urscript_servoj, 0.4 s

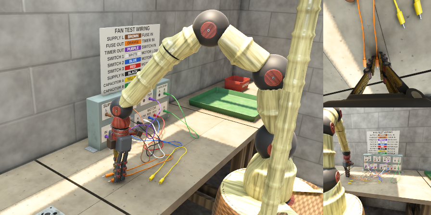R joints -21 11 37 93 4 37 -57, 536 205 23, 2 5 -100, -96 27 -1, 10. Torso joints 129. Base. Camera -177 928 681, 55 -76 -35, -80 -60 4
servoj([-0.3614, 0.1986, 0.6394, 1.6240, 0.0725, 0.6381, -0.9974])
rq_move(235)
set_torso([0.129])
set_base([0.000, 0.000, 0.0000])

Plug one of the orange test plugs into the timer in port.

servoj([-0.3176, 0.0787, 0.5864, 1.6802, 0.0628, 0.7548, -0.9856])
rq_move(255)
set_base([0.000, 0.000, 0.0001])
